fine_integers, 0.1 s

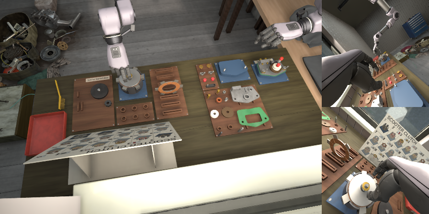R 336 -352 131, 1 0 -100, 100 7 1, 48, tips 15 15 125, 23 78 125, 5 78 125, -11 40 66, -27 38 59. L 327 234 196, 0 -50 -86, 0 86 -50, 16, tips 15 -25 124, 22 -68 126, 5 -44 75, -11 -40 67, -27 -38 60. Base. Camera 835 -276 814, -41 6 -91, 16 99 0
33592,-35224,13111,21324,22934,163,4795,1478,1529,12467,2332,7824,12530,500,7823,12524,-1134,4036,6558,-2714,3804,5923,32699,23439,19604,3,30309,-8199,1581,1482,-2480,12448,2231,-6763,12561,500,-4360,7479,-1128,-3993,6657,-2706,-3771,5992,0,0,0

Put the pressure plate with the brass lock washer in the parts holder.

32992,-34325,11811,21817,22462,160,4771,1488,1527,12468,2347,7828,12528,500,7829,12521,-1146,4057,6585,-2721,3802,5932,32704,23393,19608,-1,30303,-8206,1537,1448,-2554,12428,2236,-6725,12570,500,-4359,7513,-1130,-3991,6664,-2707,-3770,6001,-1,-2,0
